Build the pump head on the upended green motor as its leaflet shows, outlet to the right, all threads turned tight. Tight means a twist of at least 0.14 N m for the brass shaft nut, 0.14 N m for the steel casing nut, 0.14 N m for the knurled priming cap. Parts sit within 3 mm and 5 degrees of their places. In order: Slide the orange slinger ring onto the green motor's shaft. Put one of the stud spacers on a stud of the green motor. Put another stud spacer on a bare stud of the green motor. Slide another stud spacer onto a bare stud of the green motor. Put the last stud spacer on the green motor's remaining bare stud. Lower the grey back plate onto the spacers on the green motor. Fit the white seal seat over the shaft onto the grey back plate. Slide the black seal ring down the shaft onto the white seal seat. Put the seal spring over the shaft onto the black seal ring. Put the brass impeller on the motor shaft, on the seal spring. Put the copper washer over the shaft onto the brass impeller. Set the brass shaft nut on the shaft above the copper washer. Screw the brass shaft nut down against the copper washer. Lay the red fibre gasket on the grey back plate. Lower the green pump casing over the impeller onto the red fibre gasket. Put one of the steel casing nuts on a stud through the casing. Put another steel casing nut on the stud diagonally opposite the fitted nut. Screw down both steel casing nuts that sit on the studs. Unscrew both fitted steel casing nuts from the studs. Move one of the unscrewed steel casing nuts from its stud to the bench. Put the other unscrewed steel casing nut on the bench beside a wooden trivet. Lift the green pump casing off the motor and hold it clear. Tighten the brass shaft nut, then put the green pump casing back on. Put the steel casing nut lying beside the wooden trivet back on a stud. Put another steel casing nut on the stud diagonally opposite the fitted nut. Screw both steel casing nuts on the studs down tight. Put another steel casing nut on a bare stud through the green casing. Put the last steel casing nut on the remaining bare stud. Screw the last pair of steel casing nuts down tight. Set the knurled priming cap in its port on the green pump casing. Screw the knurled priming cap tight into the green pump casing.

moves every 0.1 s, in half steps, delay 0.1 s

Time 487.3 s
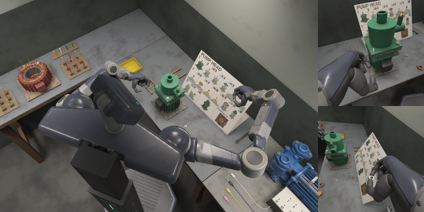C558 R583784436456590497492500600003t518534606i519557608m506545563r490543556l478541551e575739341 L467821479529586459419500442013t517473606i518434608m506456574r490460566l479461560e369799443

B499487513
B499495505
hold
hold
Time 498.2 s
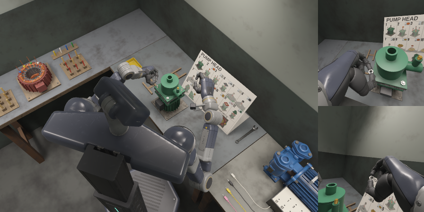C558 R537780466460551577529428563003t517534606i518557608m506545563r490543556l478541551e535819350 L485803482541590484464499407002t518466606i519443608m507455563r490457556l478459551e397807443

R503510508489508500500e441518556 L494530510
R505512504489508500500e453510546 L495524507
R505506504493506497500e466504540 L497518503
R503504503493504497500e472502536 L498516499
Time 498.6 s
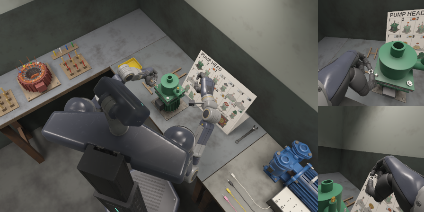C558 R538782468465557575534433566003t517534606i518557608m506545563r490543556l478541551e521824362 L483810485541590484466499406002t518466606i519443608m507455563r490457556l478459551e396809439

R503508503492504499500e473500534 L499516497
R503506503492504499500e477500536 L499516497
R502504505492504499500e479498537 L499516497
R502504505492504499500e474496537 L498514499
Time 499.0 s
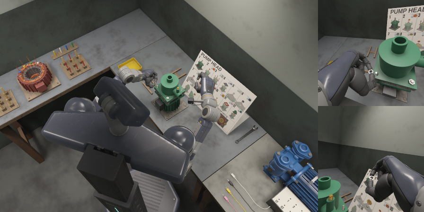C558 R539785469468562572534437570003t517534606i518557608m506545563r490543556l478541551e515824369 L483813485541590484466499406002t518466606i519443608m507455563r490457556l478459551e395811436

R501514509484504498500e469490554 L498508499
R498524514472504495500e471484572
R496528516465500495500e483478575 L501500498
R492530514463498496500e496476568
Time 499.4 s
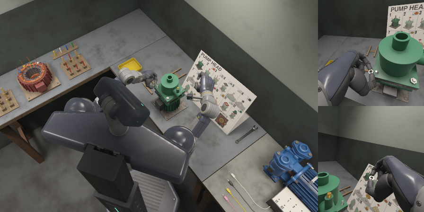C558 R540788471471571564535446576003t517534606i518557608m506545563r490543556l478541551e509822380 L483816485541590484466499406002t518466606i519443608m507455563r490457556l478459551e395812435

R488530513463492496500
R485528511465488495500
R482528512469484496500
R480528513472480499500
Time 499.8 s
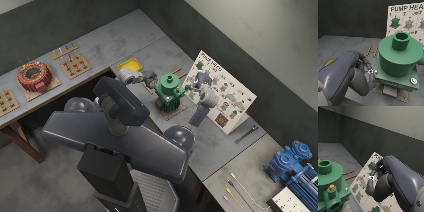C558 R537796473471586541529467590003t517534606i518557608m506545563r490543556l478541551e509818393 L483816485541590484466499406002t518466606i519443608m507455563r490457556l478459551e395812435

R475526514473476502500
R471524512474474505500
R469520511478474506500
R467516512482472508500
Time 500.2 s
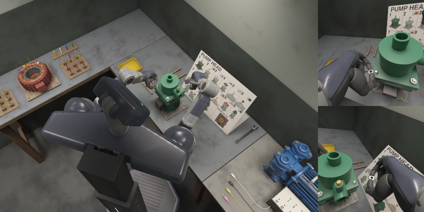C558 R532802476465592516513487598003t517534606i518557608m506545563r490543556l478541551e512813401 L483816485541590484466499406002t518466606i519443608m507455563r490457556l478459551e395812435

R468514511485474509500
R471516508490478509500
R481524505493486506500
R493534501498494504500
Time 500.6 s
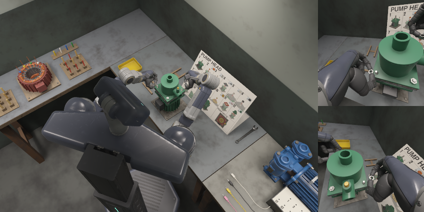C558 R525806478458591498494499600003t517534606i518557608m506545563r490543556l478541551e513809406 L483816485541590484466499406002t518466606i519443608m507455563r490457556l478459551e395812435

R499536497
R502530496
R499522497
R498514499
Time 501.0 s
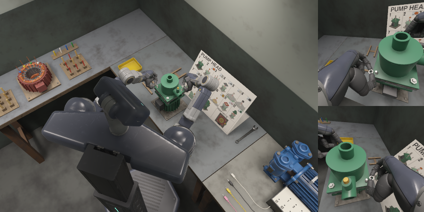C558 R524813478456590496491500600003t517534606i518557608m506545563r490543556l478541551e513811403 L483816485541590484466499406002t518466606i519443608m507455563r490457556l478459551e395812435

R501508498
R501502498
hold
hold
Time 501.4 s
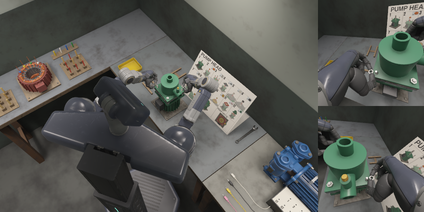C558 R524816478456590496492500600003t517534606i518557608m506545563r490543556l478541551e513812402 L483816485541590484466499406002t518466606i519443608m507455563r490457556l478459551e395812435

hold
hold
R501496498
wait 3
R486500497503500499500 L509500495505500498500
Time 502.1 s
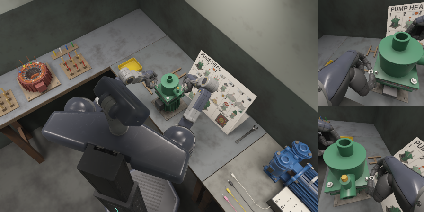C558 R524815478456590496492500600003t517534606i518557608m506545563r490543556l478541551e513812403 L483816485541590484466499406002t518466606i519443608m507455563r490457556l478459551e395812435

R476502497506500500500t501507497 L516498492510500496500
R481502499 L516496492512500496500
R493504497 L512496492510500497500
R499508497 L508500497
